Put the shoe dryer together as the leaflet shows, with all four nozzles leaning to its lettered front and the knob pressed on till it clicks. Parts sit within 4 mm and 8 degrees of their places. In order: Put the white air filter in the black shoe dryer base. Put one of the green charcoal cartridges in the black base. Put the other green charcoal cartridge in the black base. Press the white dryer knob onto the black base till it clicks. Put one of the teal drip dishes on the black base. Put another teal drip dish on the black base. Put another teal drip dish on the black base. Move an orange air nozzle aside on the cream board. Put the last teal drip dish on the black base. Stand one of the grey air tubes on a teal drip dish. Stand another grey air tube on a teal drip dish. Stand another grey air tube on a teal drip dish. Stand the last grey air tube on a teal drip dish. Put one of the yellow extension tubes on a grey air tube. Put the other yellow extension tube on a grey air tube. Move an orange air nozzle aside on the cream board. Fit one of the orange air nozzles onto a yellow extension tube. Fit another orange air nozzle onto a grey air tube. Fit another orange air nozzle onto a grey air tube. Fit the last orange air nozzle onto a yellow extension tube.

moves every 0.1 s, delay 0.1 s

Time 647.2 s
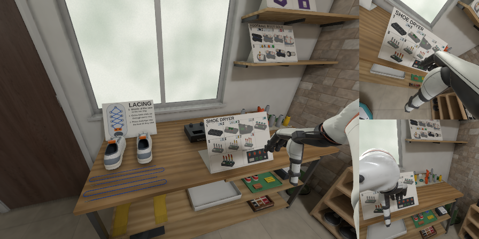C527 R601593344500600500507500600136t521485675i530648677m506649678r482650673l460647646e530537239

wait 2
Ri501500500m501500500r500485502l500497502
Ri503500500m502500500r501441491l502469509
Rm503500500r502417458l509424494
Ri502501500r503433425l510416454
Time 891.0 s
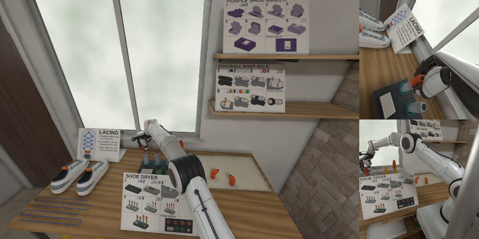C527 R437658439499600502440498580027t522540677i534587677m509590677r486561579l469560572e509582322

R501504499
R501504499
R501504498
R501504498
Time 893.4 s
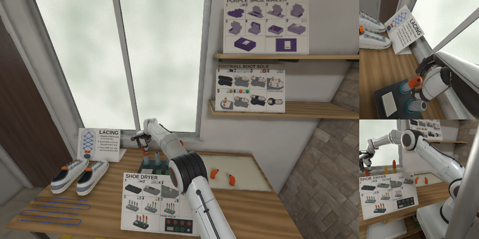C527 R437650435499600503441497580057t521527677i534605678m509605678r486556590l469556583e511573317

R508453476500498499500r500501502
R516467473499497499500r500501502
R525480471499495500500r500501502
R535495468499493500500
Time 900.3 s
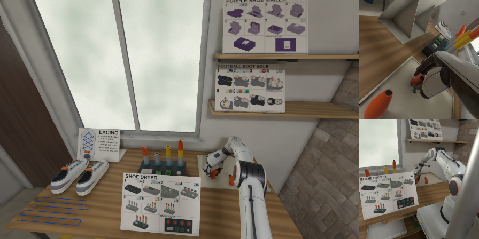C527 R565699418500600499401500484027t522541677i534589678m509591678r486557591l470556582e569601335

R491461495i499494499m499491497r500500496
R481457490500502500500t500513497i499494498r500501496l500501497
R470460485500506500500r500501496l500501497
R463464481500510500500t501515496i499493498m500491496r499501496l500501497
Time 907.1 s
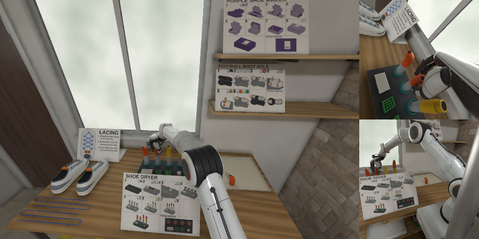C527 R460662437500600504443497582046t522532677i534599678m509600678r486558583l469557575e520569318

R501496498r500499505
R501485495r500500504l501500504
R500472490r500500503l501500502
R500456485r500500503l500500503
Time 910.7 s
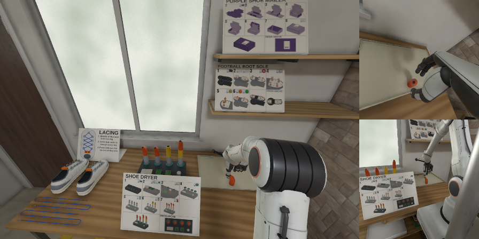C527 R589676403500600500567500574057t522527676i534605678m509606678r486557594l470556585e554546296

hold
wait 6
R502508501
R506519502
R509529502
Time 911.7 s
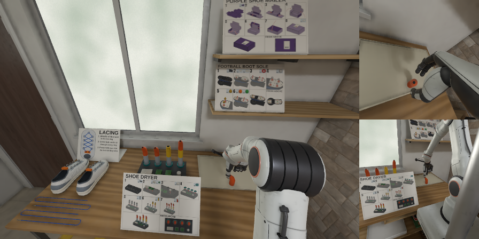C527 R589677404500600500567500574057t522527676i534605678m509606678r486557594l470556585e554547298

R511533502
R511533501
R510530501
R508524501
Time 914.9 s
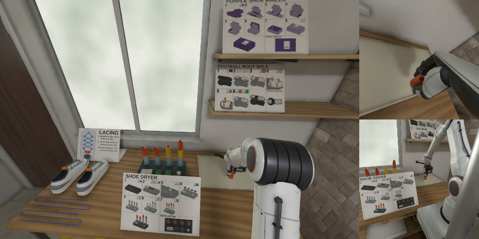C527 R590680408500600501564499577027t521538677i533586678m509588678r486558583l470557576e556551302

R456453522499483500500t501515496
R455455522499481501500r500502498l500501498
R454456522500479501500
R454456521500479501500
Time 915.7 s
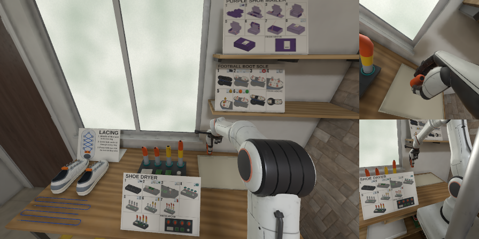C527 R551642426501600499514501599027t521539676i534586678m509588678r485561579l469559572e547545295

R446461514500479501500
R444463512500480501500
R442465509500480502500
R441467507500479502500
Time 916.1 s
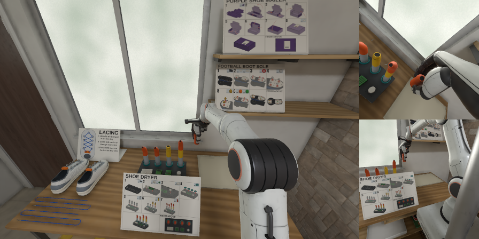C527 R525624433501600499480501598027t521539676i534586678m509588678r485561579l469559572e542547299

R441470505500479502500
R440471504500480502500
R442475503500483502500
R446480502500486502500
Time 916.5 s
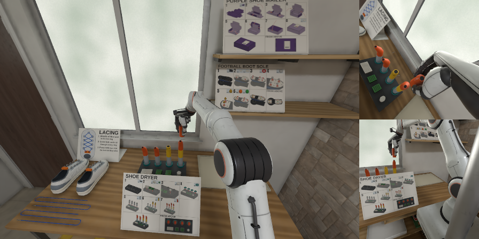C527 R503614435501600499455501589027t521539676i534586678m509588678r485561579l469559572e538551304

R454492502500490501500
R466506501500495501500
R477524500500497502500
R487537500
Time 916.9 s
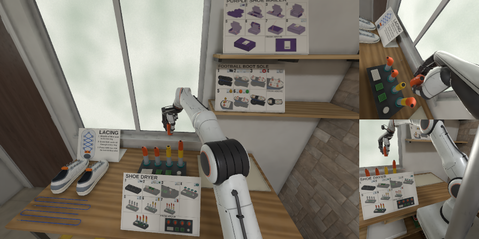C527 R484613436501600499444502583027t521539676i534586678m509588678r485561579l469559572e532558311

R494546500
R499548499
R501539499
R502525499
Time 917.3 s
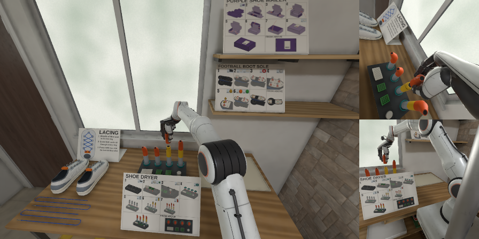C527 R482634436500600499443501582027t521539676i534586678m509588678r485561579l469559572e530559312

R502511498
R502503498t500512498i499494498
Rt500510498m500493497
R501499499i499495498m500494497
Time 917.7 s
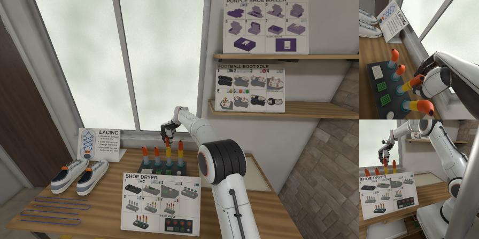C527 R482637436500600499443501582027t521539677i533586678m509588678r485561579l469559572e530559312

hold
hold
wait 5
R502498499
hold
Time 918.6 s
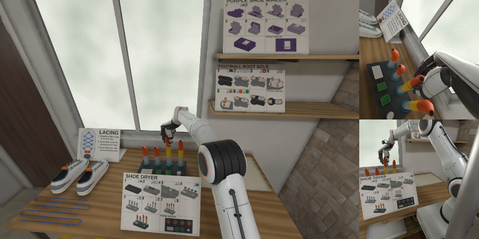C527 R482637436500600499443501582027t521538677i533586678m509588678r485561579l469559572e530559312

hold
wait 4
R501500499
R500501500501499501500
R500503500501498501500
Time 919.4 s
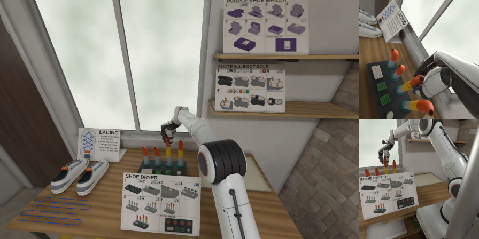C527 R482637436500600499443500582027t521538677i533586678m509588678r485561579l469559572e530559312

R501504500501499501500
R501504500
R501503499
R501503499
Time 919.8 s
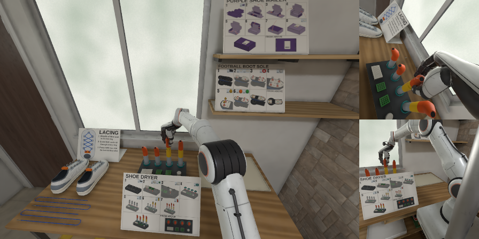C527 R482640436499600500442499582027t521538677i533586678m509588678r485561579l469559572e531559313

R501503499
R501504499
R501504498
R501504498
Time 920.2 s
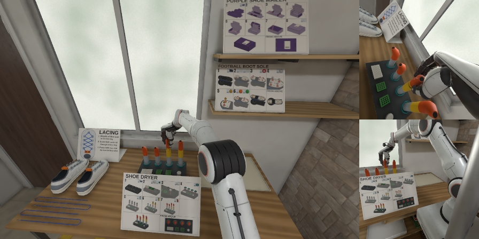C527 R482642437499600500442499582027t521538677i533586678m509588678r485561579l469559572e531560313

R501504499
R501504499
R501504499
R501502499
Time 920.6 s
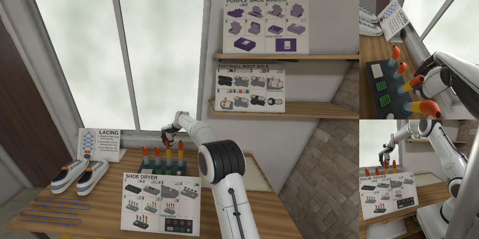C527 R482644436499600500442499582027t521538677i533586678m509588678r485561579l469559572e530560313

hold
hold
Rt500508498i500497499m500496498
R501499499500499500500t500503500i500499500m500498500
Rt500499500i500501500m500501500
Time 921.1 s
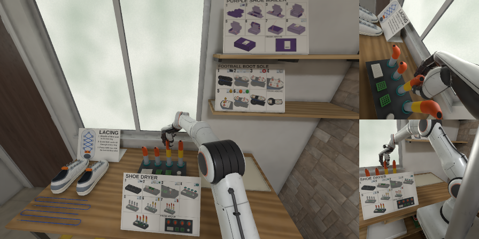C527 R482645436499600500442499581028t521538677i534587678m509589678r485561579l469559572e530560314

Rt500499500m500501500
Rt500498500i500502500m500502500
Rt500498500i500502500m500502500
Rt500495500i500508500m500507500r500499502l500499502
R501497498t500491500i500514500m500512500
R500487495t500489500i500516500m500515500r500497508l501497507
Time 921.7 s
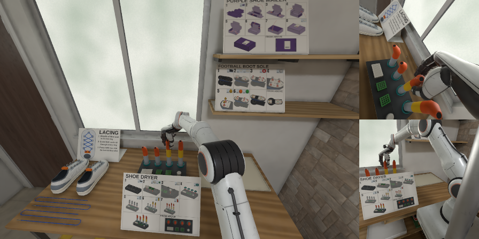C527 R482645436499600500442499581040t521533677i534593678m509595678r485560581l468558573e530560313

R500475491t500493500r500498505l501499505
R500462487t500498500r501496506l502497505
R501456485r501498505l501498504
R501458484r500498504
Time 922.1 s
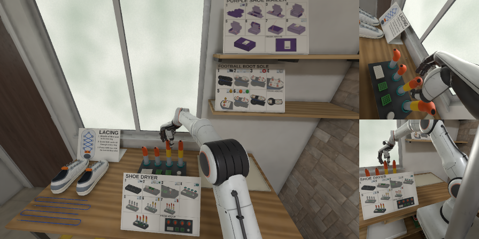C527 R481635433498600501442499581061t521525677i534607678m509607678r486557587l469556579e531557309

R503464482r500500503l501500502
R507472472r500501502l501501502
R512479463r500501502
R514484459r499501502l500501502
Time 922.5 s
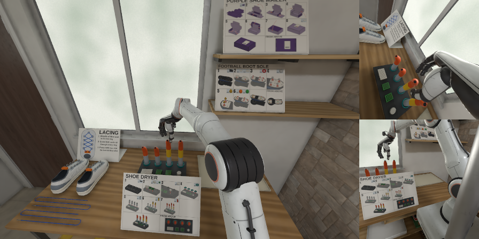C527 R483619423498600501442498581061t521525677i534607678m509608678r486556592l470555583e534546296

R514489462
R511493471499500500500
R508495480
R504497489
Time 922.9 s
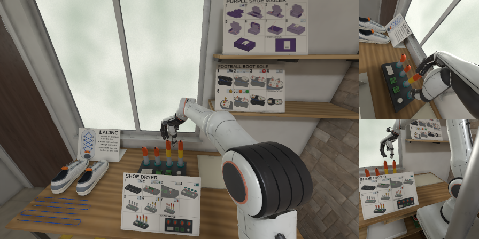C527 R488615410498600502442497581061t521525677i534607678m509608678r486557594l470556585e537541285

hold
hold
hold
hold
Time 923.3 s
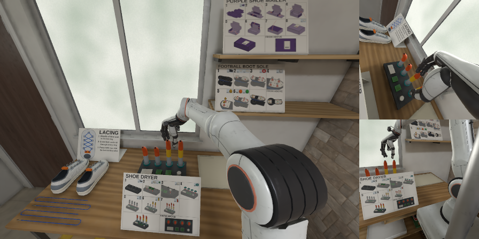C527 R488615408498600501442498581061t521525677i534607678m509608678r486557594l470556585e538540283

hold
hold
hold
hold
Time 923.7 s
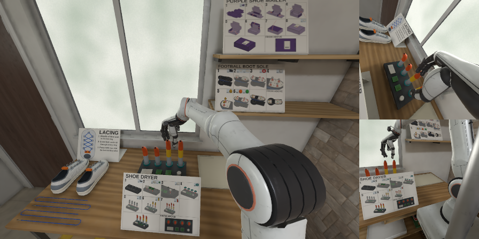C527 R488615408498600500442499581061t521525677i534607678m509608678r486557594l470556585e538540283

hold
hold
hold
hold
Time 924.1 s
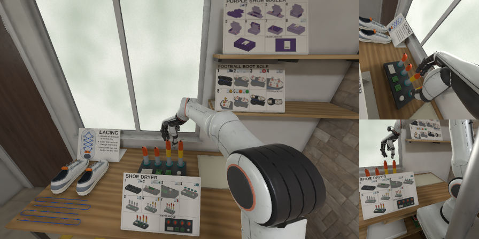C527 R488615408498600500442499581061t521525677i534607678m509608678r486557594l470556585e538540283

done
